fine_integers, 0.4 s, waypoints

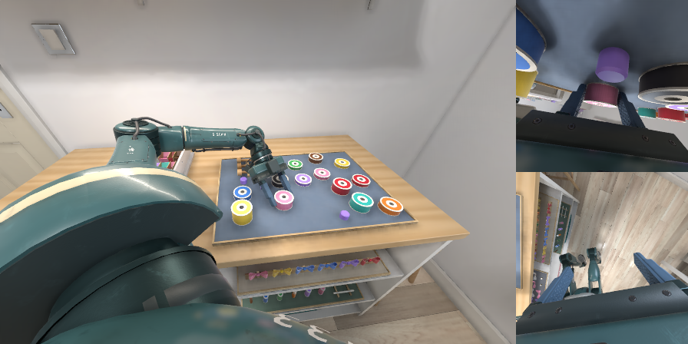R 379 -295 1107, 0 0 -100, 0 -100 0, 110. L 387 300 805, -8 -74 -66, 99 -11 0, 57. Base. Head 49 37. Camera 87 65 1186, 53 60 -60, 75 -66 0
37935,-29513,110671,31412,-20,10,11000,38749,29963,80464,18272,16387,-8209,5654,0,0,0,8516,6461

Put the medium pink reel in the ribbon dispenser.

37935,-29515,110671,31412,-20,10,11000,37588,32597,84693,18173,17694,-6846,4655,-11,-9,1,8510,6461
